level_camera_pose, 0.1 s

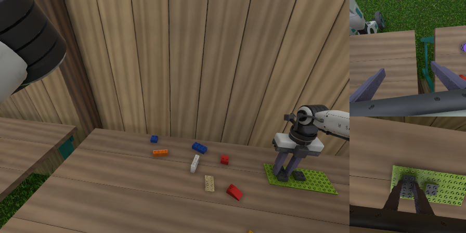R 411 525 409, 0 100 0, 98 0 -19, 30. L -470 296 223, 0 100 0, -99 0 11, 128. Base. Camera 552, 0 55 83, 100 0 0
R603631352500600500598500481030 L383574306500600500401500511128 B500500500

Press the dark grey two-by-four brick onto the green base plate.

R603632352500600500598500481044
